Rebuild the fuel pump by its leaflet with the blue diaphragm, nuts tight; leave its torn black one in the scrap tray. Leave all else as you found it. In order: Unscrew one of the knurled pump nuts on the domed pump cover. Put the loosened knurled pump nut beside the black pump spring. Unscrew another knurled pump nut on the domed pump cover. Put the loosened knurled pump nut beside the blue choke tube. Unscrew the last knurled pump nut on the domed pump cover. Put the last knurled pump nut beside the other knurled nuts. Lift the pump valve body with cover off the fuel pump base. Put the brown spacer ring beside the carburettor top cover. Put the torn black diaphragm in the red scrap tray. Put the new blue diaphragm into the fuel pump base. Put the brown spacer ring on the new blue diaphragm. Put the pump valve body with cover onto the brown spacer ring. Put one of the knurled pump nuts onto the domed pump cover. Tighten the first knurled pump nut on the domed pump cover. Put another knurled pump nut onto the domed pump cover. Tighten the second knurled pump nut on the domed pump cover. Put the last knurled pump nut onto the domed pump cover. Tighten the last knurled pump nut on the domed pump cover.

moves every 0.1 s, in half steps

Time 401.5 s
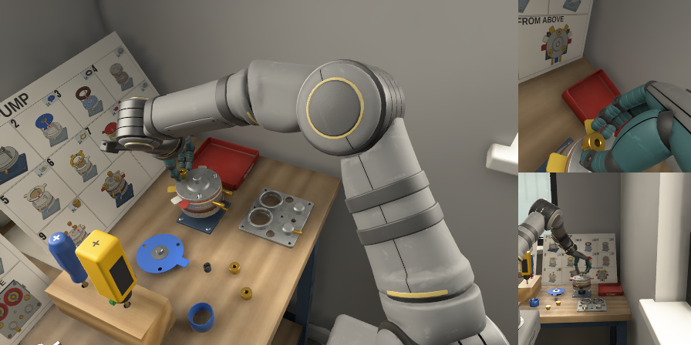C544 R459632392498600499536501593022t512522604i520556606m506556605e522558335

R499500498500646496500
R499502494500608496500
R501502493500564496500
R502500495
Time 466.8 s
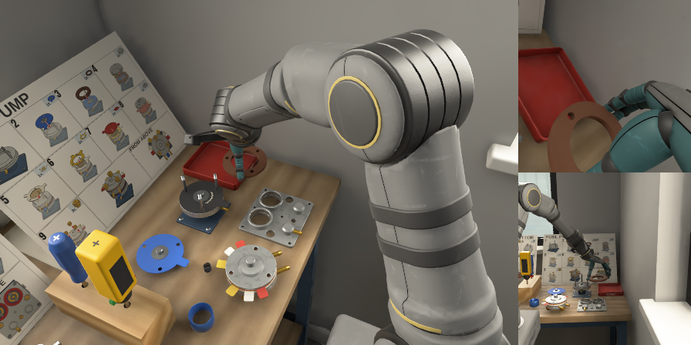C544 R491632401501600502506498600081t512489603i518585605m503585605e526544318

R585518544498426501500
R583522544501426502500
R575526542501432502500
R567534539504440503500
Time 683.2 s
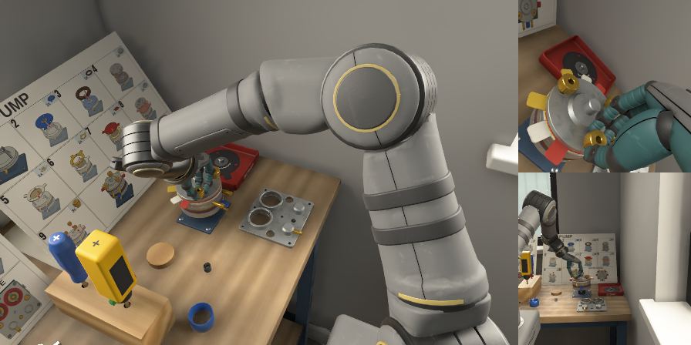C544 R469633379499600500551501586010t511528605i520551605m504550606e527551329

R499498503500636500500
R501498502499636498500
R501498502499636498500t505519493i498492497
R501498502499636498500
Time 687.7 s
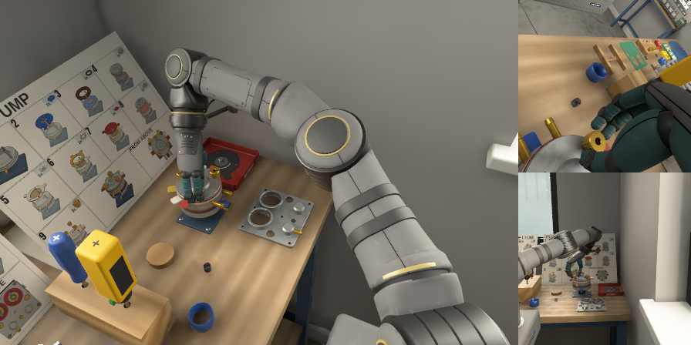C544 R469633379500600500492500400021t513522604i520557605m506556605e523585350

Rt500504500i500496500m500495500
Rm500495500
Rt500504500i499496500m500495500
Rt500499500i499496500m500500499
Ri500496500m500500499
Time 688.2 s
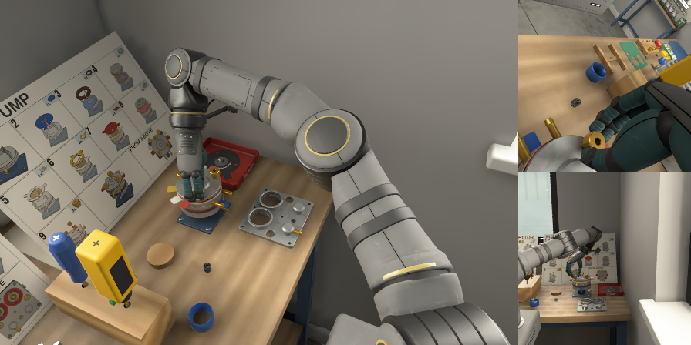C544 R469633379500600500491500400015t513524605i520551605m506552605e523585350

Rt500503499i500499500m500497499
Rt501510498i499497499m499493499
R500500500500508500500t501514496i499495498m499492497
R499500503500542500500
R499500503500582500500i499494498m500493497
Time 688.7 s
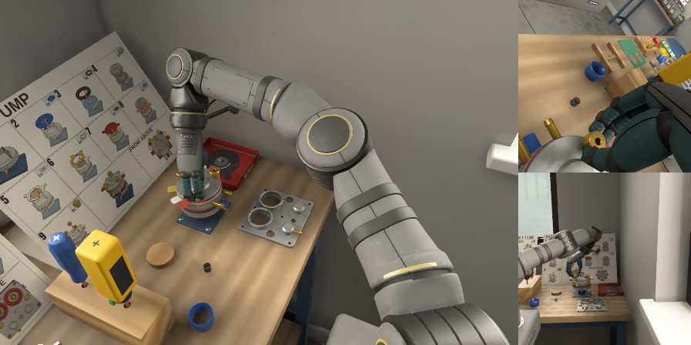C544 R469633379500600500486500401012t513526604i520551605m505550605e524585350

R501498502500614500500t501512497e623444501
R500500500500630500500t501513496m500492497
R500500500499636503500t501515495i498492497m499491496
R500500500499636503500t501516495i498491497m499490496
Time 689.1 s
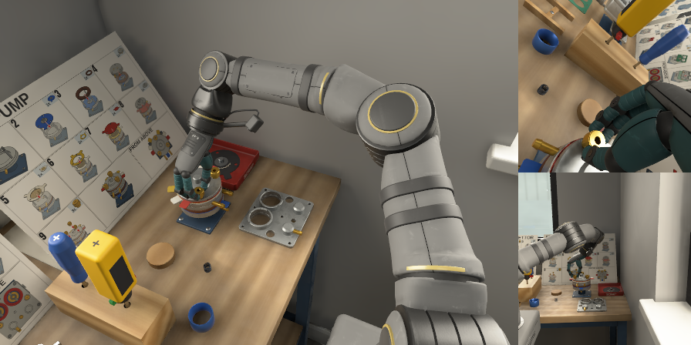C544 R469633379501600501429501430012t513527604i520551605m505550605e544575349

R500500500499636503500
R500500500499636503500i499492497e540390421
R501500502499636503500t501517494
R502502499501634502500
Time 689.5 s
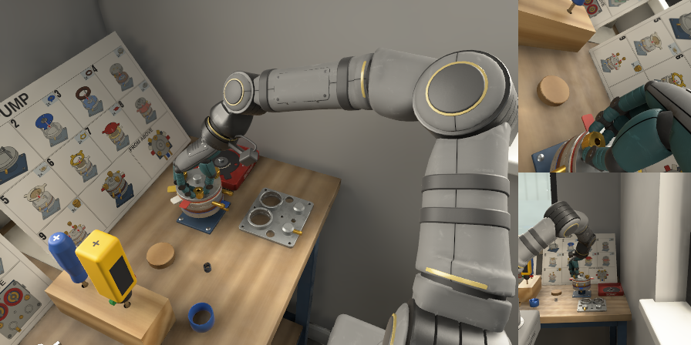C544 R469633379501600500400501498011t513526604i520550605m505549605e553559338

R503502501501626502500
R503502501501616502500
R501498502501602502500e401440399
R501496502501586502500
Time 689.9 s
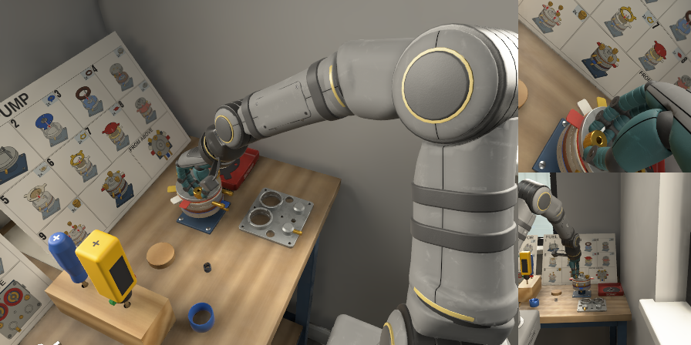C544 R469634379501600499420501561011t512527604i520550605m505550606e539543321

R500496500501572502500
R500496500503562501500
R500498500502560499500
R498498501502578499500m500490495e481506507
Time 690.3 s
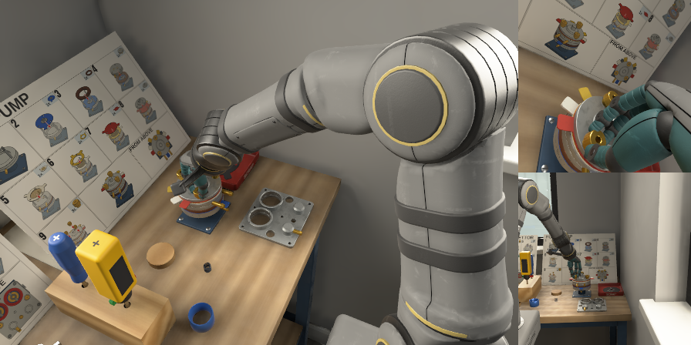C544 R469633379500600499449501586008t512529603i520550605m505549605e533541314

R496498502502602499500e479518530
R496498502502622499500e477534558
R496498502504630498500e473554582
R496498502503634501500e468574600
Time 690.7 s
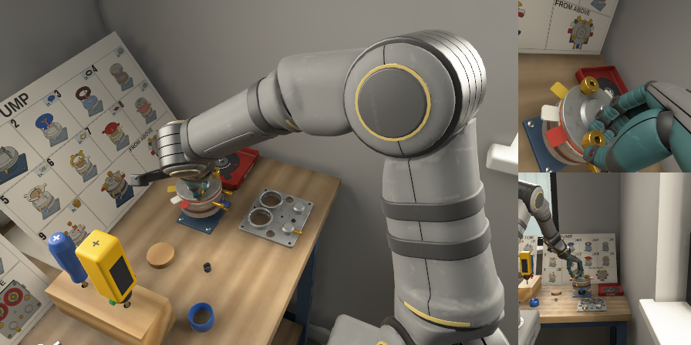C544 R469633379500600499507501600010t512527604i521551605m505549605e529545321

R496498502502636499500e460592601
R499498503500636500500e449602593
R498498501500636500500
R500498500499636498500
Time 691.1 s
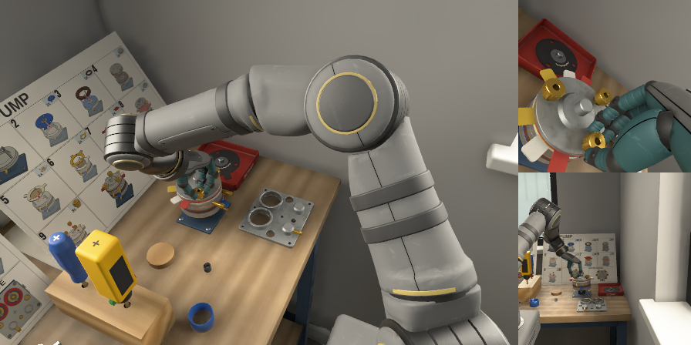C544 R469633379499600500573501569010t510527604i520550605m505550606e522559336

R500498500499636498500
R500498500499636498500t505517495i498493498
R500500500499632498500
R500498500499600498500e450564502
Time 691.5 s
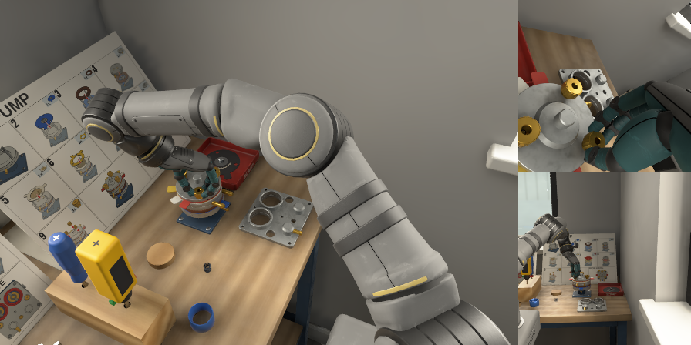C544 R469633379499600501600501500011t511527604i520550605m505550606e511573340

R500498500497560499500
hold
hold
hold
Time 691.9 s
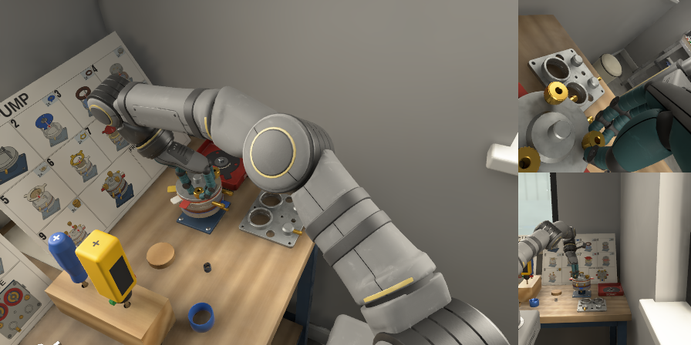C544 R469633379500600500597500474011t511527604i520551605m505550606e507578340

hold
R501498502499496498500t503510497i499495498m500493497
R501498502499488498500t500502500i500499500m500499500
R501498502500464500500t500499500i500501500m500501500
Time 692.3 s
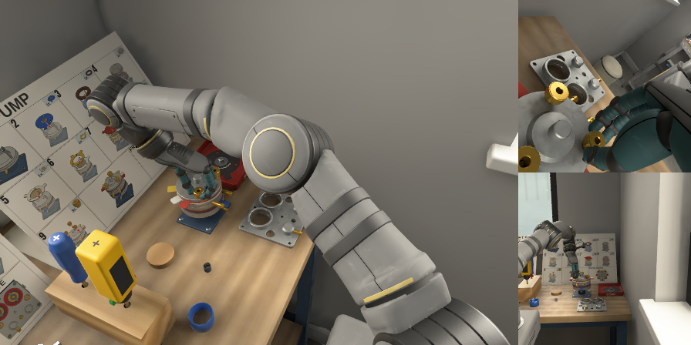C544 R469633379500600500597500477013t511526605i521551605m505551606e507578340

R501498502500434500500t500499500i500502500m500501500
R500500500500400500500t500498499i500502499m500501499
R500500500499376498500t500498500i500503500m500502500
R502500499499360498500t500496500i500504500m500504499e580422491
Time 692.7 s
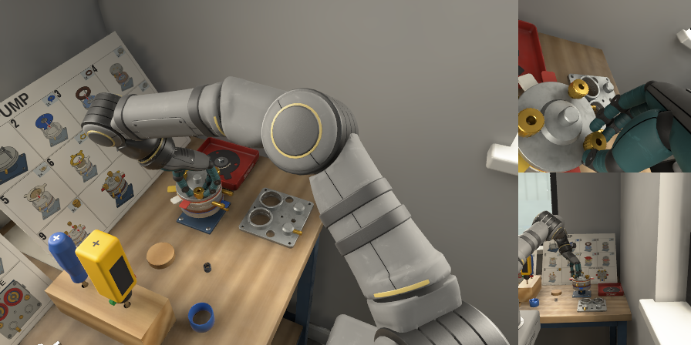C544 R469633379500600500595500531018t511524604i521554605m505554606e513569338

R502498499499354498500i500503500
R501498497501350497500t501499500
R499500498501350497500
R501500497501350497500i499500500
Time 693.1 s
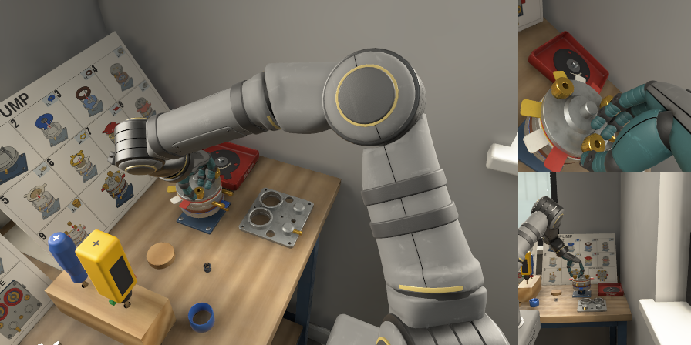C544 R469633379500600500541500591022t512522604i521556605m505557605e528557336

R501502497499352498500
R501502497499352498500
R501502497497352499500m501500500e607492487
R501502497498354501500
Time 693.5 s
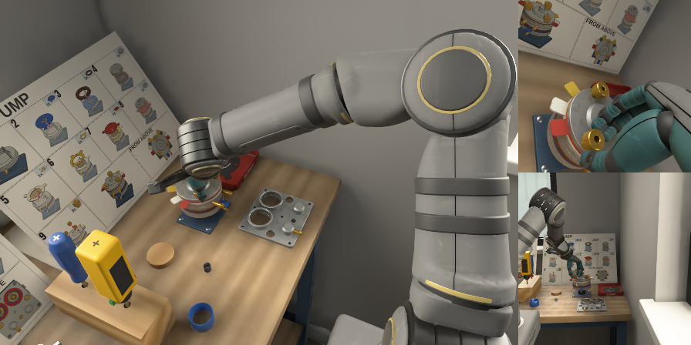C544 R469633379502600500461501592020t512522604i520556605m505554604e545551332

R498502501498358501500
R498500505499364503500
R497496508499368503500
R499496507497368504500t501500500
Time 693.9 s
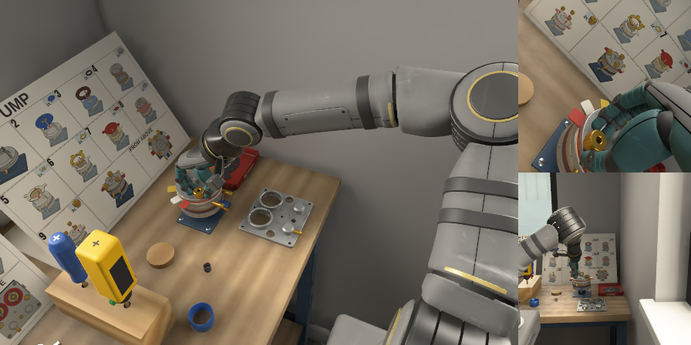C544 R469633379502600501408501539022t512522604i520556605m506556605e562565340

R500500504496362502500e507638565
R500504500496354502500e456588552
R499502498496350502500e411538540
R496500497496348502500e377510530
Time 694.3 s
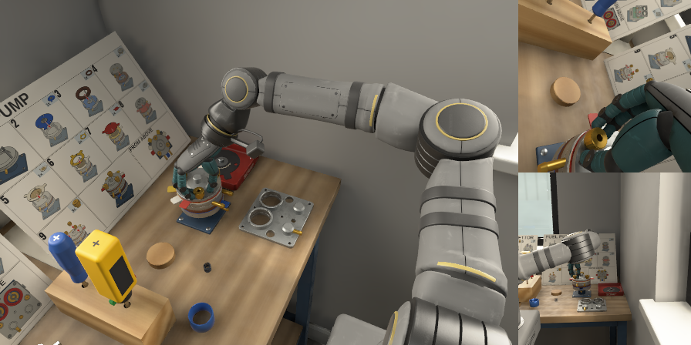C544 R469634379502600500408502462022t513522604i520556605m506556605e560582349

R495496498498348501500e350502520
R495496498498348501500e332504505
R496494497498350501500e320512490
R496494497498374501500
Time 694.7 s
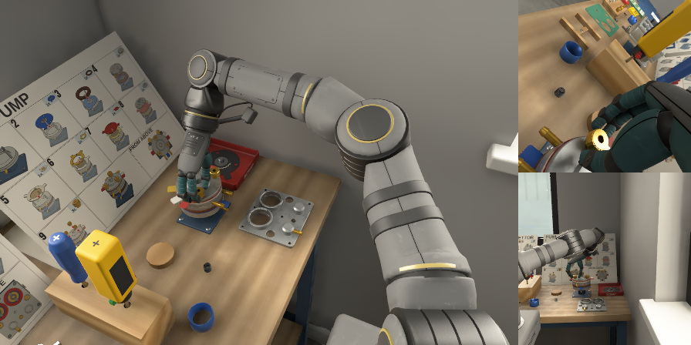C544 R469634379500600500466500406022t513522604i520556605m506557605e535583352

R496492497500420500500
hold
R502498499501488497500
hold
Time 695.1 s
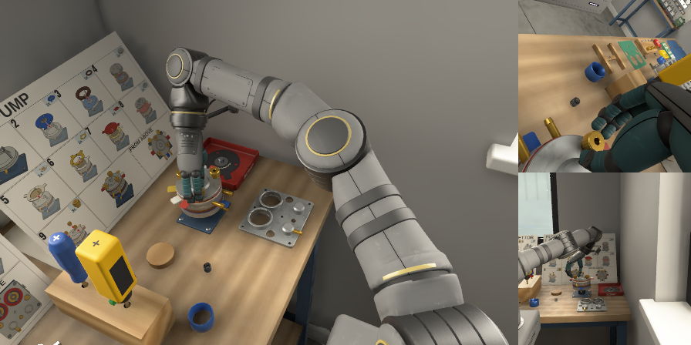C544 R469633379499600500491500400022t513522604i520556605m506557605e523585350

R500500500
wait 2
Rt500503500i500498500m500497500
Rt500505500i500496500m500495500
Rm500495500
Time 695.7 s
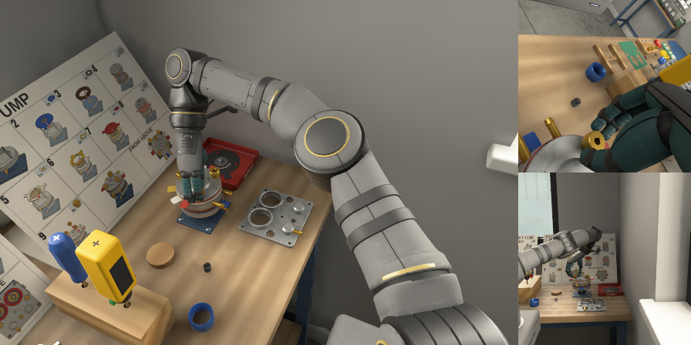C544 R469633379500600500491500400017t513524605i520555605m506554605e522586349

Rt499505500i500496500m500495500
Rt499499500i500496500m500499500
Ri500498500
Rt501509497i500498499m499496498
Rt502516495i499496498m499493497
R500500500500506500500i499495498m499493497
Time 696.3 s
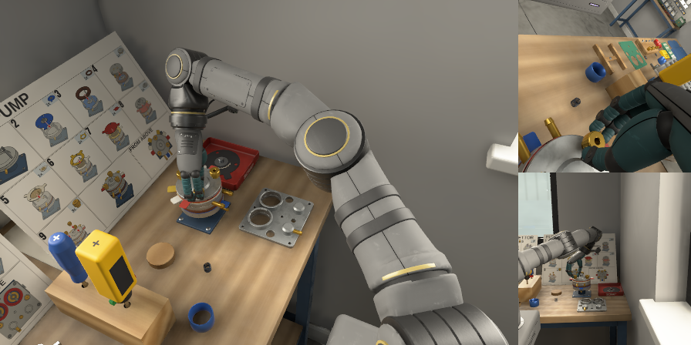C544 R469633379500600500491500400012t513527604i520552605m505551605e522586349

R500500500500540500500t501514496
R500500500500578500500
R500498500500610500500e623446503
R500498500500626500500i499494498m500493497
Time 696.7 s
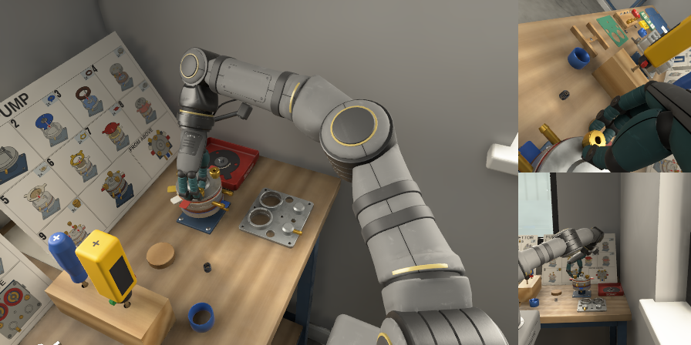C544 R469633379500600500460501409012t513527604i520552605m505551605e533582351

R500500500501630502500t501516495i499493498m500492497
R500500500499632503500t501518494i499492498e605414455
R500500500499632503500t501519493i498492497m500491496
R500500500499632503500
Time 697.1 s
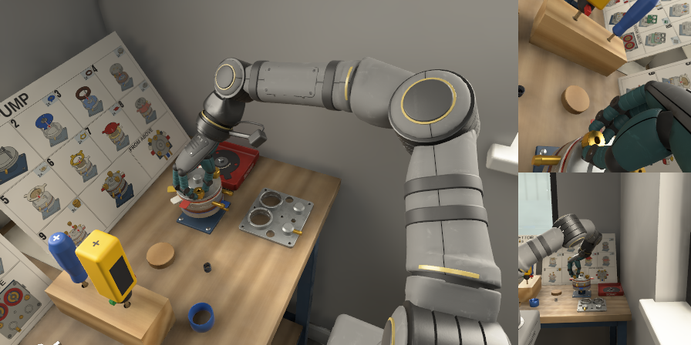C544 R469633379501600500409501459011t513527604i520551605m505551605e551568345

R500500500501630502500
R500500500501630502500
R500502500501626502500
R498500501501620502500
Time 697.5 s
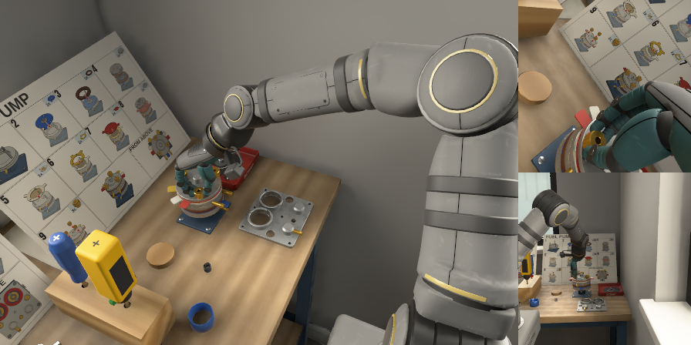C544 R469633379501600500404501529011t512527604i519551605m505551605e549551330

R499496503502590504500
R499494503502554504500
hold
hold
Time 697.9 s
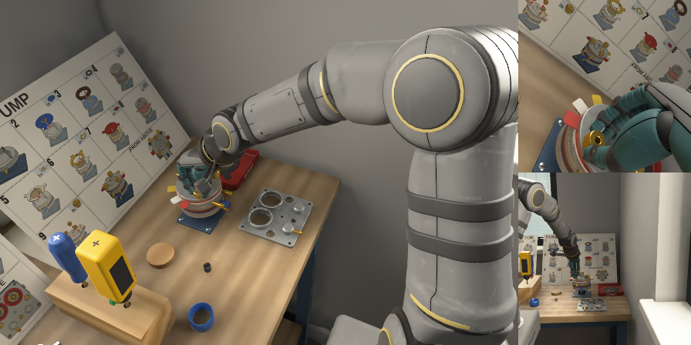C544 R469633379500600500423500564011t512528604i519551605m505551605e538542319

hold
hold
hold
hold
R499498503500518500500t503520492i499491497m499490495e482494486
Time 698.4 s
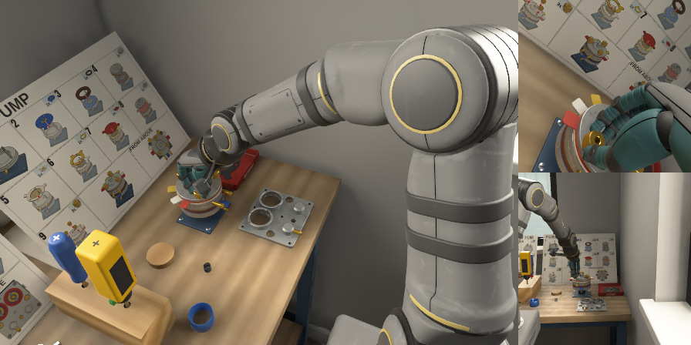C544 R469633379500600500424500565011t512528604i519551605m505551605e537542318

R498498501500536500500t503521491i499490497m499489495
R498498501500550500500t503522491
R498498501500564500500
R499498503500574500500
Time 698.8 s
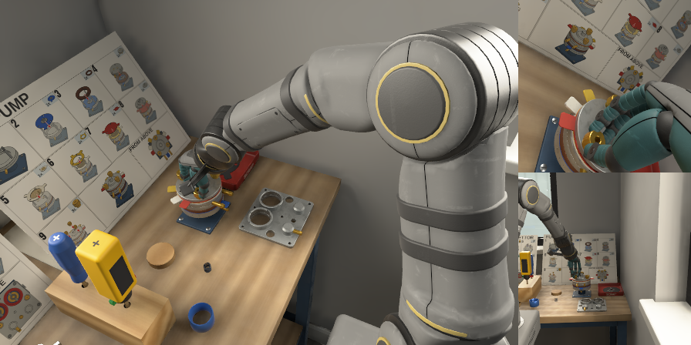C544 R469633379500600499440501580006t513531603i520549604m504551605e533541315

R497498504503566501500i498492497m500488495
Rt502517493i498491496m500487494
hold
Rt503519492m500488494
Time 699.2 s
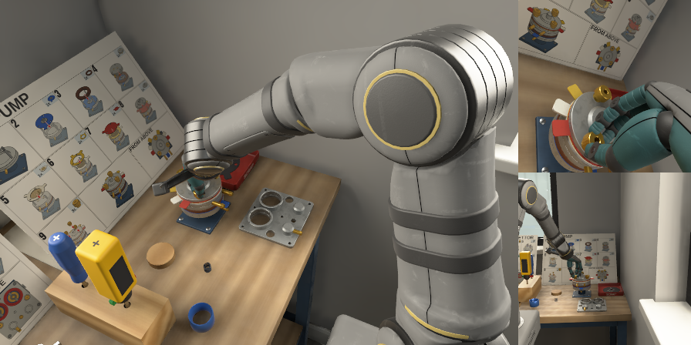C544 R469633379500600501465499594007t512530604i520548604m504550605e531541314

R499498503
hold
R499498503498510501500
R499500503498536501500e497508517
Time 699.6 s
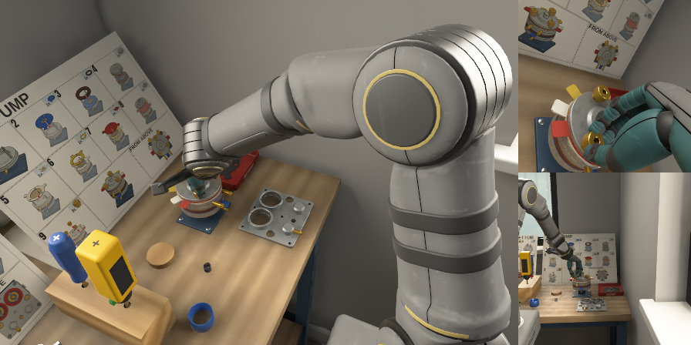C544 R469633379500600500468500595009t512528604i520550604m504550605e531541314

R499500503498564501500e493518532
R498500501500582500500e487528548
R498500501500582500500e486532553
R501500502500560500500
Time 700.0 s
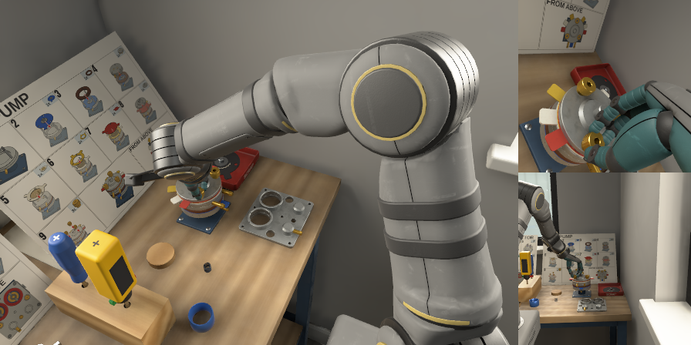C544 R469633379500600500508500600010t511527604i520550604m504550605e529545320

R501500502
hold
Rt506523491i498491497m501489494
hold
Rt507524490i498490496m500488494
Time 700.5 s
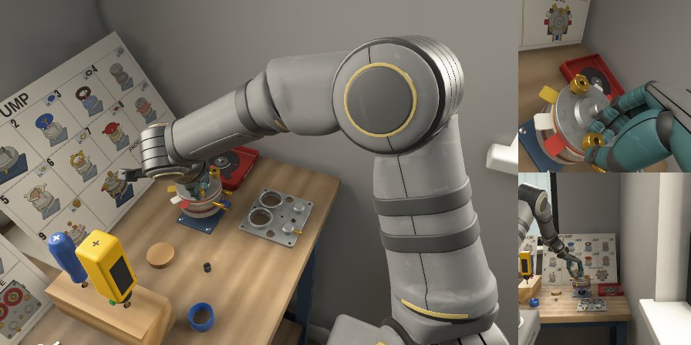C544 R469633379500600501517499598010t510528604i520550605m505550605e528546323

R499500503498524501500t507527488i497488495m499486493e497516521
R499500503498554501500t507528488i497487495e489538547
R501500502498560501500e487544553
Rt508528487
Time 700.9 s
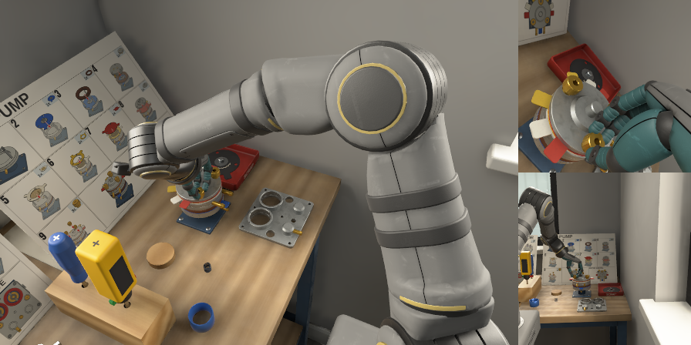C544 R469633379500600501537500593010t509528604i520549604m505551606e527550328

R503500501499520498500t510528487
Ri497489495m500485492
hold
R501500502498502501500
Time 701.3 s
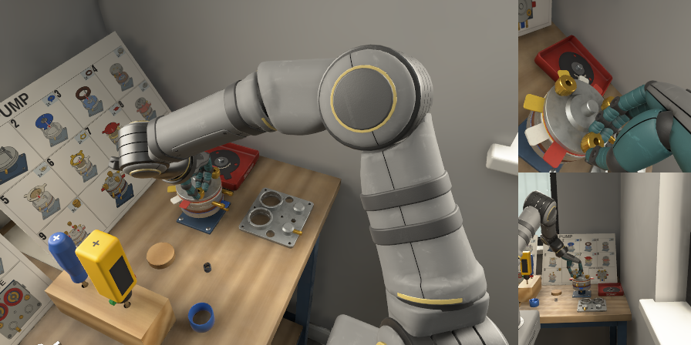C544 R469633379501600501544499590011t510527604i519550605m508550605e526552330

R498500501498510501500t510529487m497486493
R496500502498538501500e487532528
R496500502498558501500e479550543
R498500501498552501500
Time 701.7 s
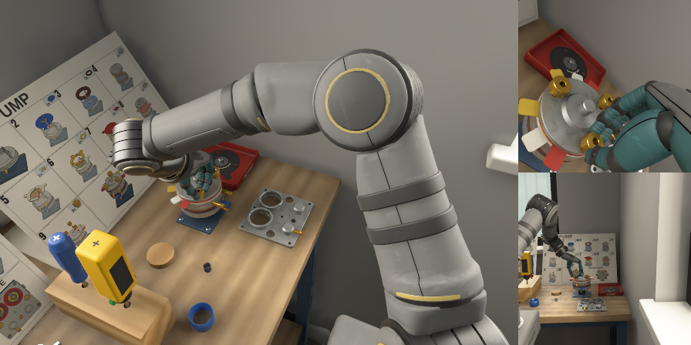C544 R469633379500600501557499582011t509527604i519550605m507550606e525556333

Rt512529486
hold
Rt514529486m497485492
hold
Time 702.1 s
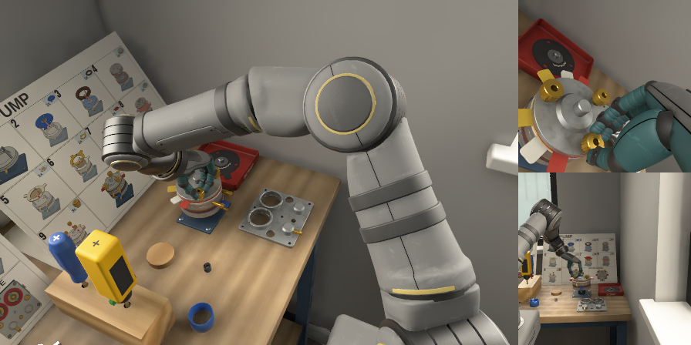C544 R469633379500600501567499574010t508528604i519550604m507551606e523559336

Rt514526489i499489496m498486493
Rt506512496i499495498m500494497
Rt499500500i499500500m501501500
Rt499499500i499501500m501502500
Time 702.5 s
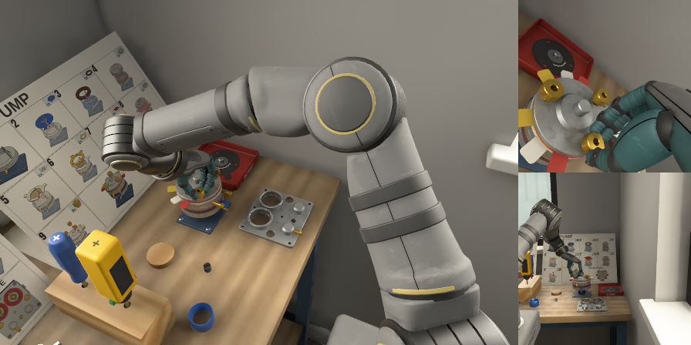C544 R469633379500600500568500574013t507526604i519551605m506551606e523559336

Rt500499500i500502500m501502500
Rt501499500i500502500m501502500
Rt501497500i500504500m500504500
Rt503490500i500510501m500510500
Rt504489500i501510501m499510500
